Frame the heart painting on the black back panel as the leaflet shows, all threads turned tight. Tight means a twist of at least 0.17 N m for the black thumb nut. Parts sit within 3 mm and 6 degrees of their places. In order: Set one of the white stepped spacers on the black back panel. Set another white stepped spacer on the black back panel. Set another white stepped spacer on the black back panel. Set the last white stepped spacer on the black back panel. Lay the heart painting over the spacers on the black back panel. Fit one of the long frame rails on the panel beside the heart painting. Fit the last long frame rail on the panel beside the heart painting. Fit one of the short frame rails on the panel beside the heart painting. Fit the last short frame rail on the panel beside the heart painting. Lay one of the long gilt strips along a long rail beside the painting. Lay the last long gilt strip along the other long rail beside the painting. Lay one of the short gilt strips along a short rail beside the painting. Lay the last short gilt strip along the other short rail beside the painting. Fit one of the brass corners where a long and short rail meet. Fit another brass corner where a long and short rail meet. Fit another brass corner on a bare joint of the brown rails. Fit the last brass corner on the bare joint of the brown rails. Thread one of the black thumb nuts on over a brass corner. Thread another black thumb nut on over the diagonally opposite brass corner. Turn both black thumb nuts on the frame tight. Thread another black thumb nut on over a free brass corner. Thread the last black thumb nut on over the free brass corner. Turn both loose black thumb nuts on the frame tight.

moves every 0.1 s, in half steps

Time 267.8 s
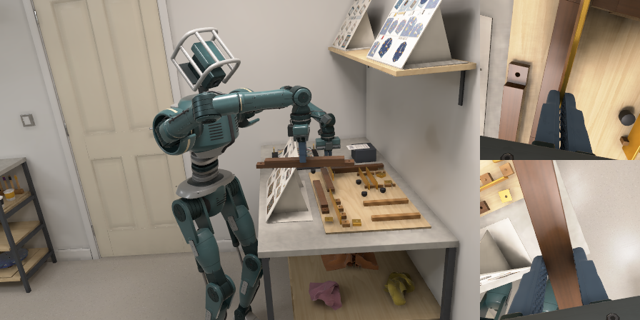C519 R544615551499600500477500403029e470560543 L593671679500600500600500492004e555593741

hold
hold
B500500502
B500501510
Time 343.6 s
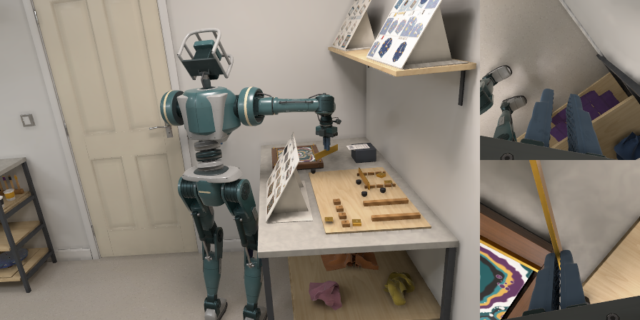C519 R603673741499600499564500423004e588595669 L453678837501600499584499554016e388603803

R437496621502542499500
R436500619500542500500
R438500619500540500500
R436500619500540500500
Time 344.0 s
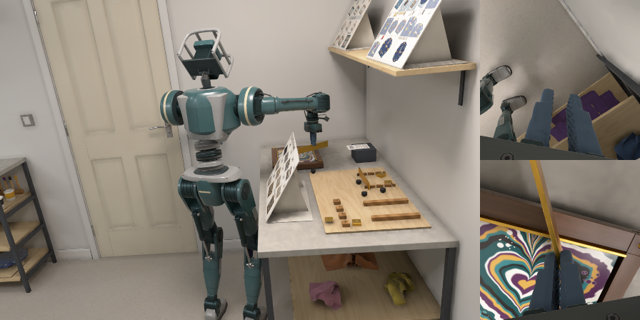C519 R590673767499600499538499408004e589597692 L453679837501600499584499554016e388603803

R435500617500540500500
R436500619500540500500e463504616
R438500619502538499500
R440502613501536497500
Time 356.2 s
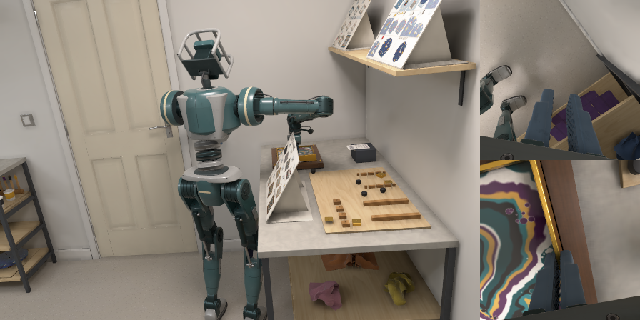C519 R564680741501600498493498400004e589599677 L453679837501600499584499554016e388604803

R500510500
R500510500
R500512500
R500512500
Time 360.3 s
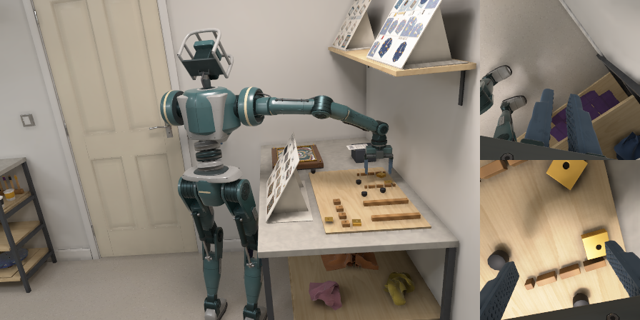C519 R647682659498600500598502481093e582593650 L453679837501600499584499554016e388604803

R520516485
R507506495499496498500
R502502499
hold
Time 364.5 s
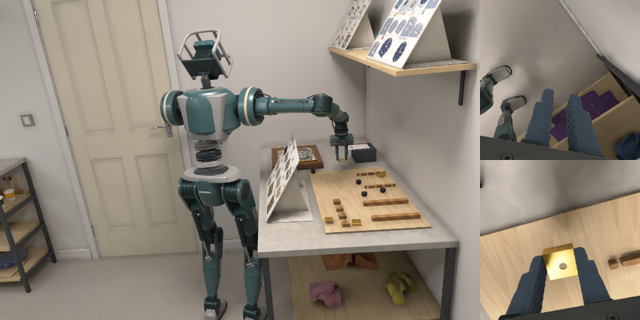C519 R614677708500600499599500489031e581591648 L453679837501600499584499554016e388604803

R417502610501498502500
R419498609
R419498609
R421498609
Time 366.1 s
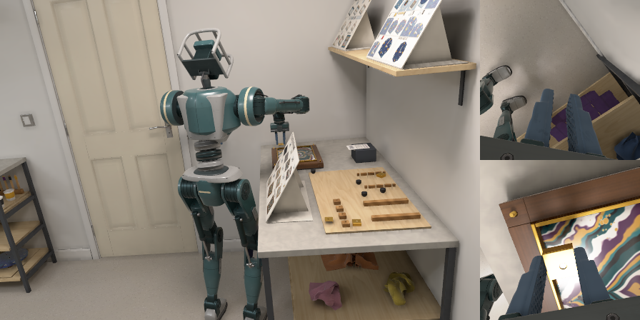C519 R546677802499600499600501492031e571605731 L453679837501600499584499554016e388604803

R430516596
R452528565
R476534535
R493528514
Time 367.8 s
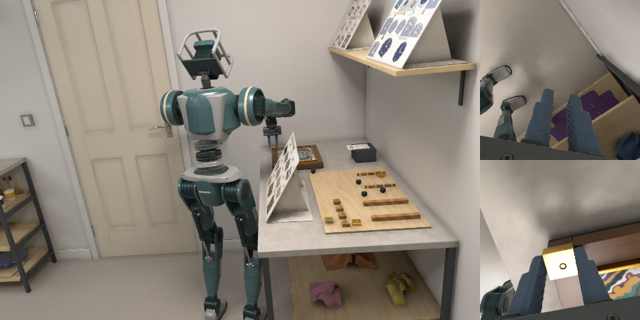C519 R538686815500600500600500493031e554611745 L453679837501600499584499554016e388604803

R500506500
hold
R500502500
hold
hold
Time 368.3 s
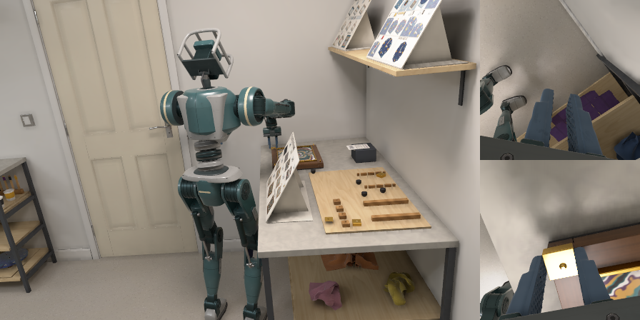C519 R538687815500600500600500493031e554611745 L453679837501600499584499554016e388604803

R500500500499500498510
hold
R501498502500500500500
hold
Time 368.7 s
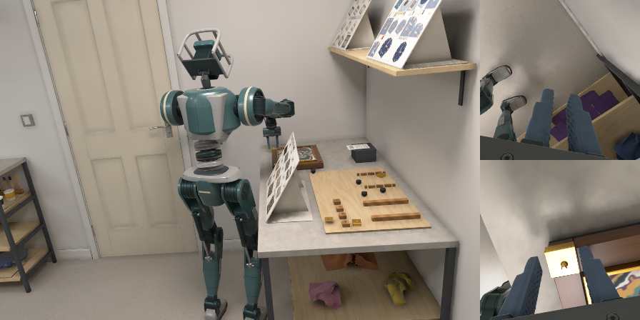C519 R538687815501600500600499494041e554611745 L453679837501600499584499554016e388604803

hold
hold
R508480488500506500500
R523462473500514500540
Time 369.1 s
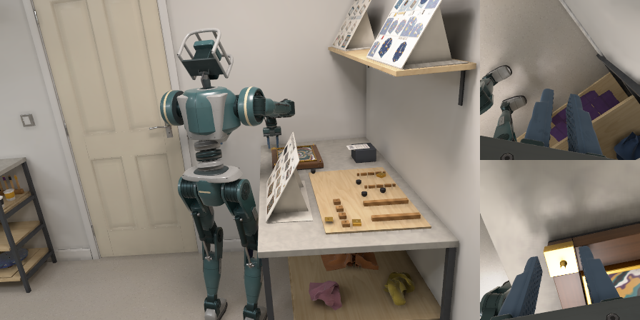C519 R539686814501600500600499492041e555610744 L453679837501600499584499554016e388604803

R548460444500528500540
R569472418498542501540
R583484401498552501538
R587496394500556500500
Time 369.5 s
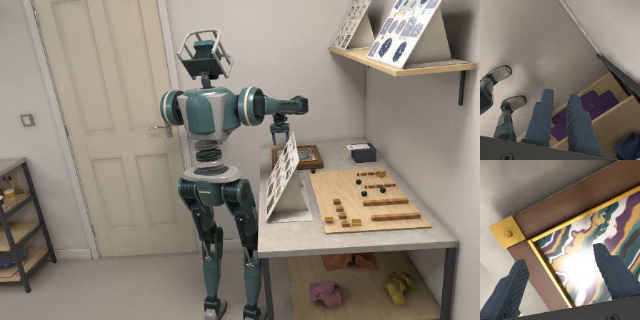C519 R552679799501600500594499465074e572606730 L453679837501600499584499554016e388604803

R588502392500556500500
R588502392498556501500
R588500392498556501500
R590500391498556501500
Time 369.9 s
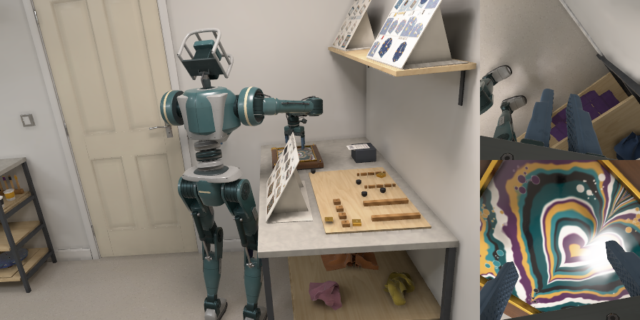C519 R570679776501600500572499430094e585604706 L453679837501600499584499554016e388604803

R591502393498554501500
R589500394498556501500
R589500394500556500500
R589500394500554500500
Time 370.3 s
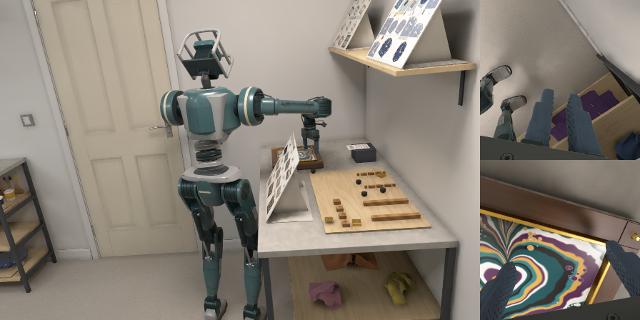C519 R589679753501600499537499407094e589601682 L453679837501600499584499554016e388604803

R589500394500554500500
R590498396498554501500
R588498396498554501500
R586500397500554500500
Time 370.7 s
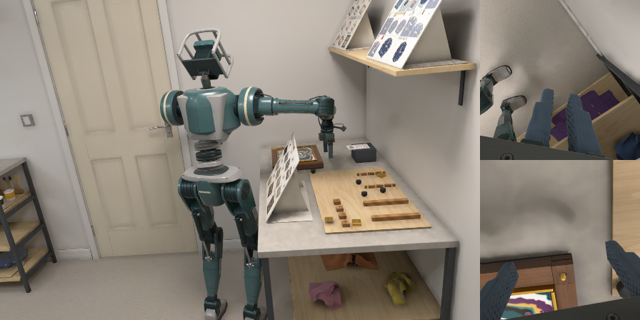C519 R607678731500600499498499400094e587596665 L453679837501600499584499554016e388604803

R583506396500556500500
R582508397501556502500
R583508396501556502500
R587504394498556501500
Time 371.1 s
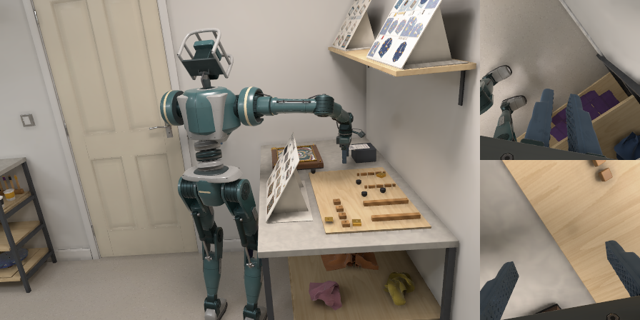C519 R625679708499600500458499409094e584593655 L453679837501600499584499554016e388604803

R589502394498554501500
R588502396500554500500
R583506401499552498500
R575512411497546499500
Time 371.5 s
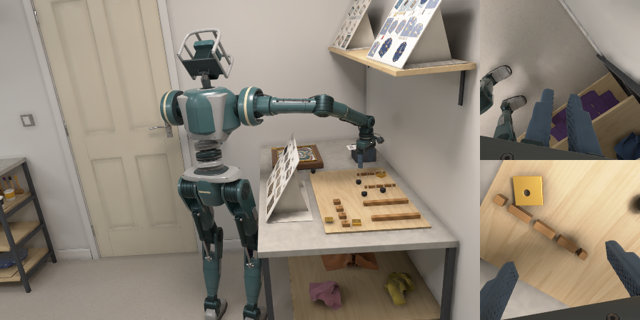C519 R643680686498600500426499433094e584593655 L453679837501600499584499554016e388604803

R561512434499534498500
R546508456498522496500
R525504478498510496500
hold
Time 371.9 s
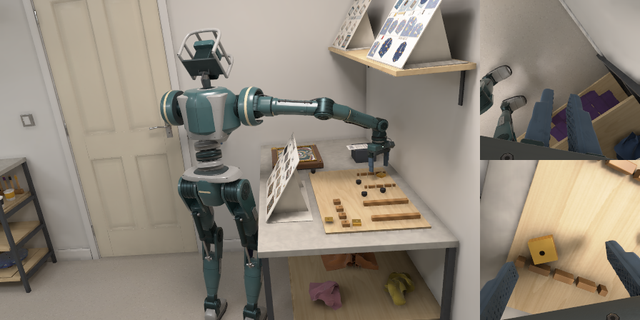C519 R653682676500600500415500447094e586597661 L453679837501600499584499554016e388604803

hold
hold
hold
hold
R500502500
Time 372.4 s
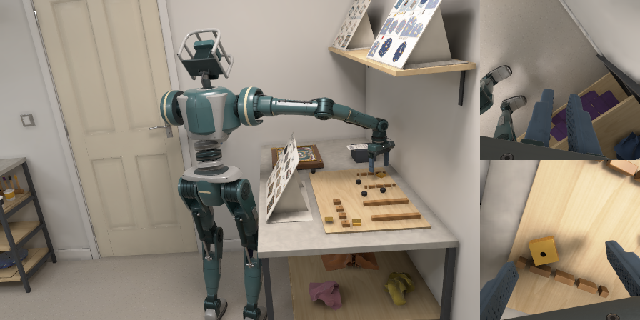C519 R653682676500600499415500447094e586597660 L453679837501600499584499554016e388604803

hold
R499502498
hold
hold
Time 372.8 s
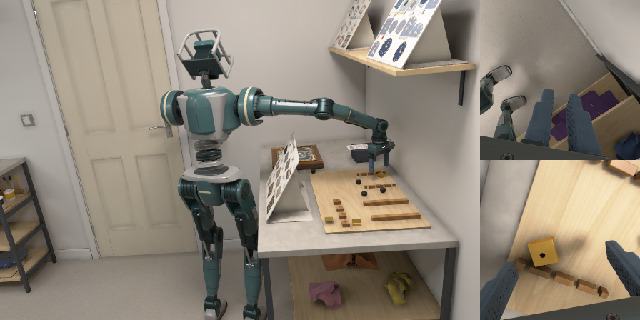C519 R653682676500600499415500447094e586597660 L453679837501600499584499554016e388604803

R500514496
R499528494
R499536494
R501534497
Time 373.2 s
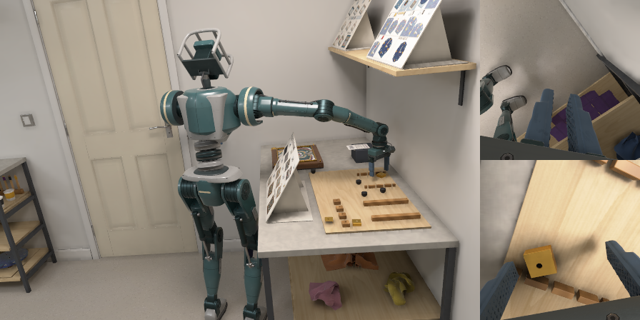C519 R653688674500600499415500447094e586600663 L453679837501600499584499554016e388604803

R499528498
R500520500
R500510500
hold
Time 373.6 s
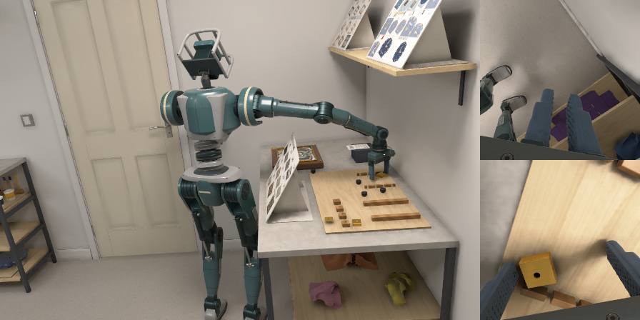C519 R653691675500600499415500447094e587603665 L453679837501600499584499554016e388604803

R500502500
hold
R500500500500500500460
R500498500500500500460
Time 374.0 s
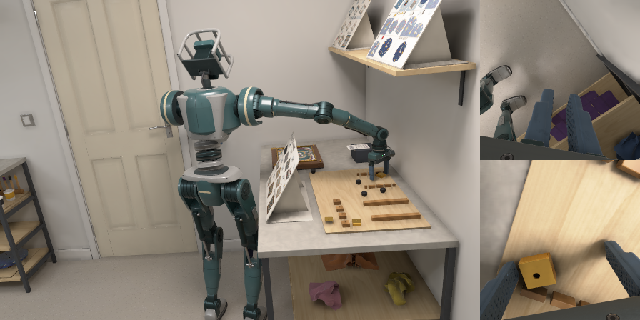C519 R653691675500600499415500447088e587603665 L453679837501600499584499554016e388604803

R500500500500500500460
R500500500500500500460
R500500500498500501460
R500500500500500500460
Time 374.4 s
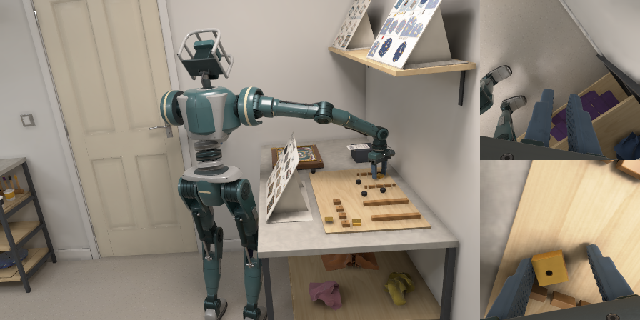C519 R653691675500600499415499447052e587603665 L453679837501600499584499554016e388604803

R500500500500500500464
hold
hold
hold
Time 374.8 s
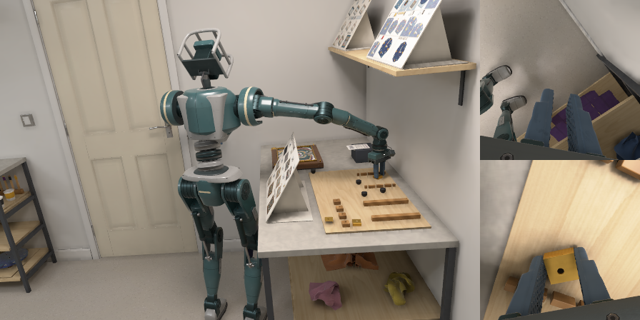C519 R653691674500600499415500447031e587603665 L453679837501600499584499554016e388604803

hold
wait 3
R498476501
R493452505500498500500
R476434530500488500500
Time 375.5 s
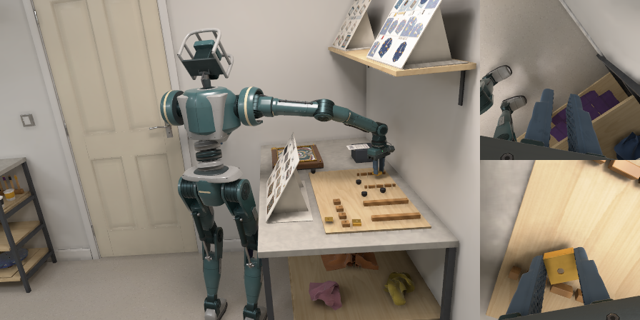C519 R652685675500600499416500446031e586599662 L453679837501600499584499554016e388604803

R456434559500476500500
R434450579500466500500
R416474589502460499500
R408492595503456501500
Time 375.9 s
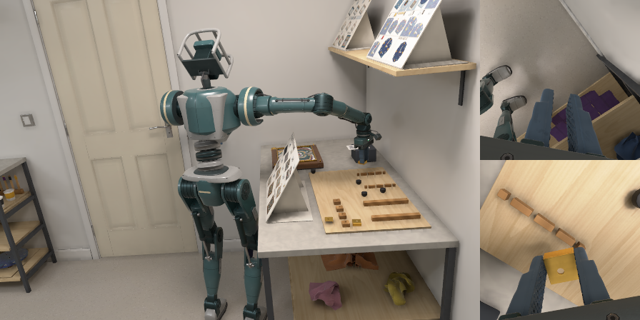C519 R637676692502600499432501426031e583591652 L453679837501600499584499554016e388604803

R403500597501454502500
R402502600501454502500
R402502601500454500500
R403502599500454500500
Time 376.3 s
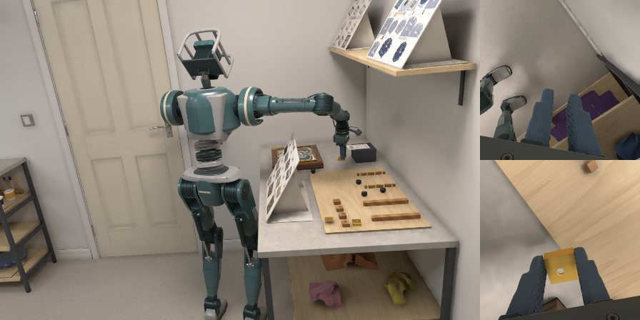C519 R617676713502600499461500408031e584591653 L453679837501600499584499554016e388604803

R404506596501456502500
R410514589503460503500
R418524577503464503500
R441532554501474502500
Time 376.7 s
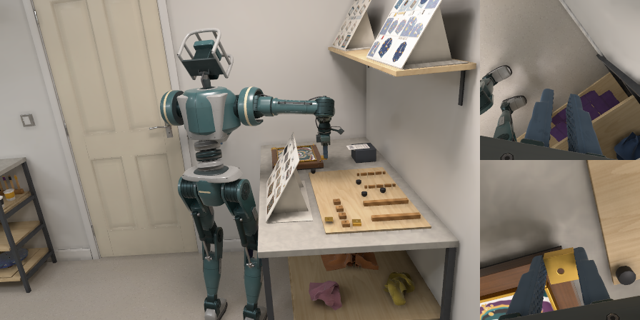C519 R599680731500600501488501401031e586596661 L453679837501600499584499554016e388604803

R466532532501484502500
R487522515
R495510504
hold
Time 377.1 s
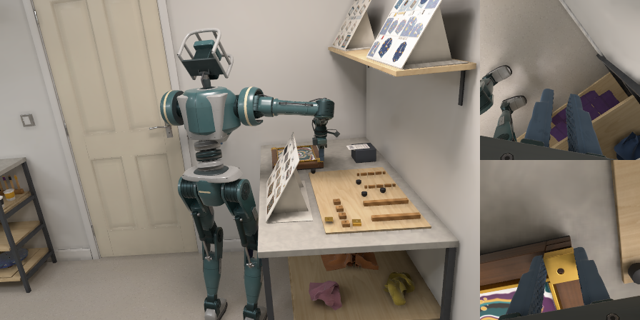C519 R596684734500600501493501400031e587599665 L453679837501600499584499554016e388604803

hold
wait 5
R502500499
R504500498497500499500
hold
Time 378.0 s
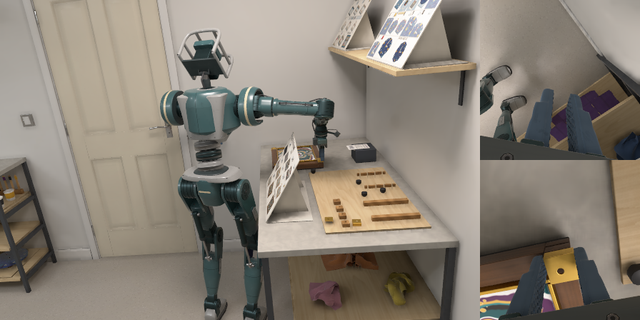C519 R597684734500600500493500400031e587599665 L453679837501600499584499554016e388604803

R503502501
R503502501
R502502499498498501500
R502504499
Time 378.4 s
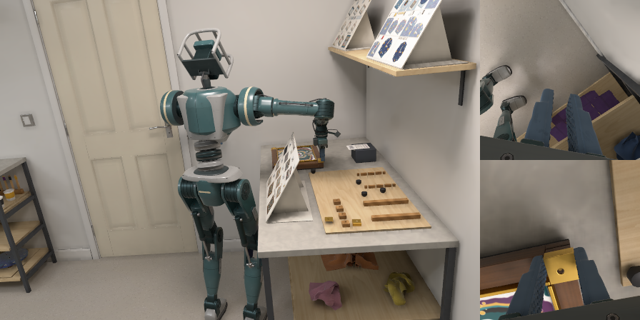C519 R597684733500600499494499400031e587600666 L453679837501600499584499554016e388604803

R500508500
R500512500e502496504
R500510500
R500506500
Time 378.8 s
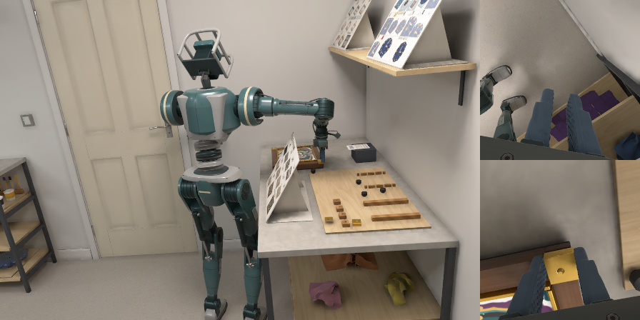C519 R597686734500600499494499400031e588600667 L453679837501600499584499554016e388604803

hold
hold
hold
R500498500500500500510
hold
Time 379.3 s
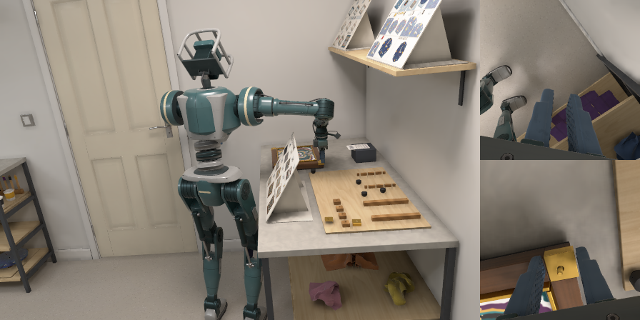C519 R597687734500600499494499400039e588600667 L453679837501600499584499554016e388604803

hold
hold
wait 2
R508482503500482500500
R518464505500460500495
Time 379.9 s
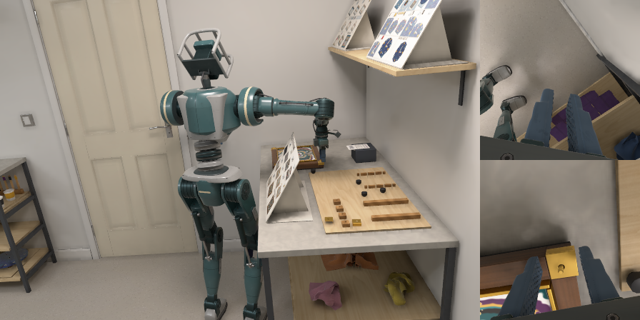C519 R598684734500600499502499400039e588599667 L453679837501600499584499554016e388604803

R528458510500434500500
R534466513500412500500
R539474516500400500500
R541478515500398500500
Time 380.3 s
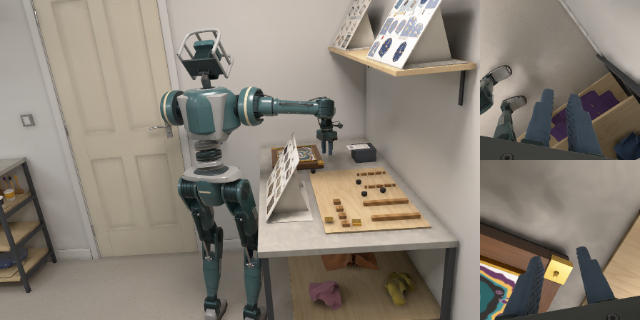C519 R606677737499600499562500421036e588599668 L453679837501600499584499554016e388604803

R541480515500398500500
R539484516502400499500
R539486516500400500500
R539488514499404498500
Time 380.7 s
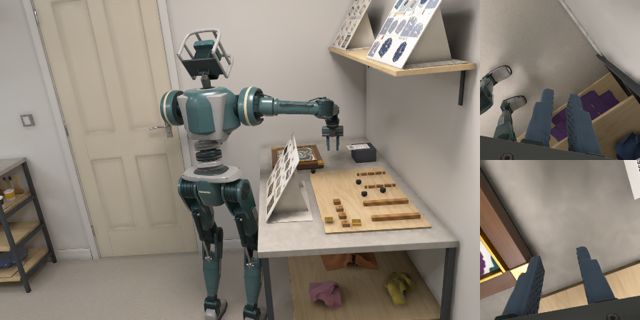C519 R614674740499600499598501482036e588600672 L453679837501600499584499554016e388604803

R532490512499420498500e502496521
R523494507502444499500
R511496506502470499500
R504500500500490500500
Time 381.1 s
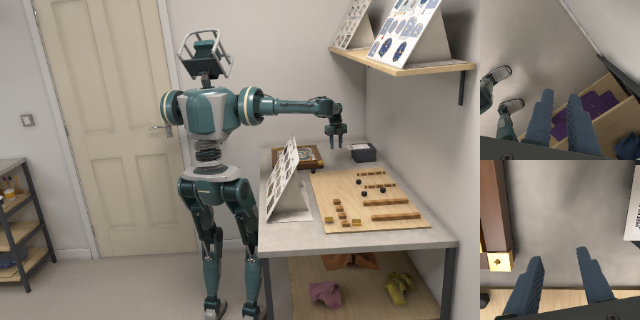C519 R618673741500600499599500517036e589599676 L453679837501600499584499554016e388604803

hold
hold
B499499499
B491496491
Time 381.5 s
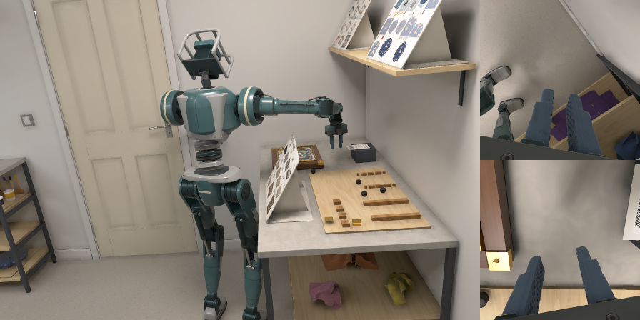C519 R619673740500600499599501517036e589599676 L454679837501600499584499554016e388604803

B477490476
B463485461
B455482453
B456482454
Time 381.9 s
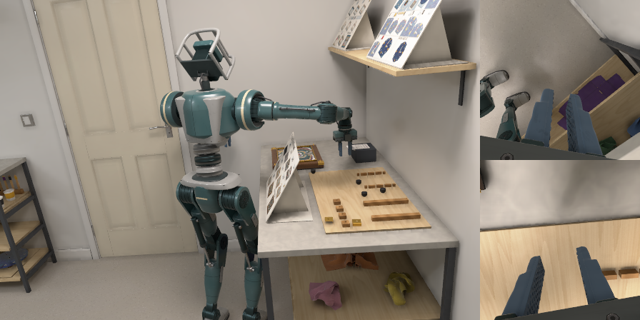C519 R622673704500600499600501505036e586599648 L470678819501600499590499544016e399604794

B464484463
B479490477
B490495489
B489493486
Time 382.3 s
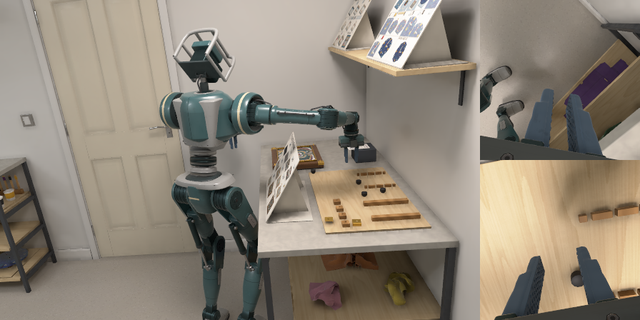C519 R622673684499600499600501499036e582599625 L477679808501600499592500538016e407604786

B477485472
B465478458
B459475453
B461476456
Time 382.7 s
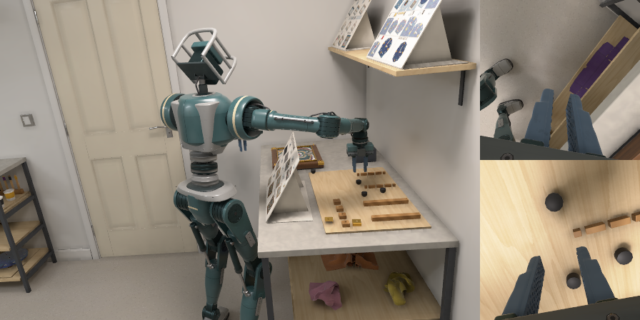C519 R623673646499600499599501487036e576599597 L493678787501600499596499527016e419604776

B469481465
B483489481
hold
hold
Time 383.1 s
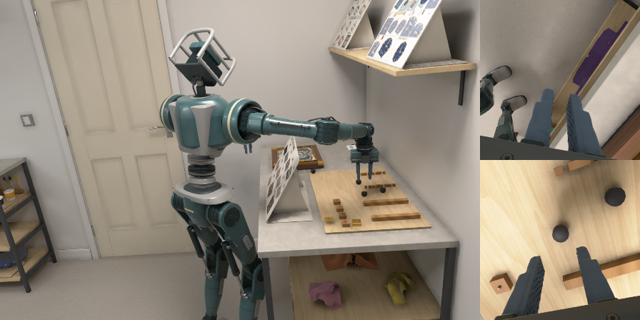C519 R621673630499600500598501482036e570599579 L499678777501600499598499522016e426604767

hold
hold
hold
R500500500
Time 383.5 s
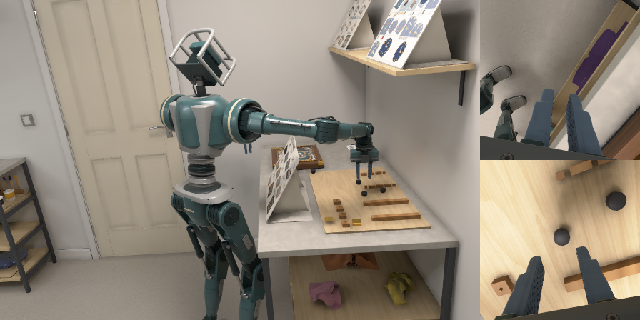C519 R621673631499600499598501482036e571599580 L499678778501600499598499522016e426604768

hold
hold
R500504500
R501520499500498500500
